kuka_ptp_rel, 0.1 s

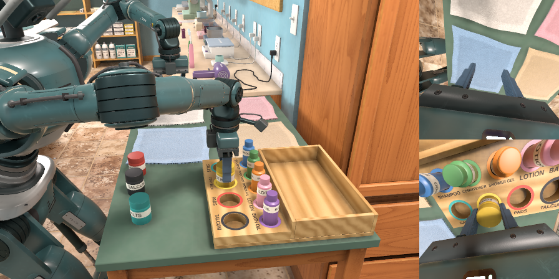R joints 105 29 -114 89 -76 74 56, 501 -138 67, -1 0 -100, -1 -100 0, 45. L joints 132 54 -125 121 -69 79 147, 379 229 154, 0 0 -100, 100 -1 0, 58. Torso joints 373. Base. Camera 396 -853 522, 8 89 -45, 99 -11 -2

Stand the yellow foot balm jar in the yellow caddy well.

R: PTP_REL {A1 -0.42, A2 -0.04, A3 -0.16, A4 -0.02, A5 -0.33, A6 -0.40, A7 0.08}
R: GRIP(39.8)
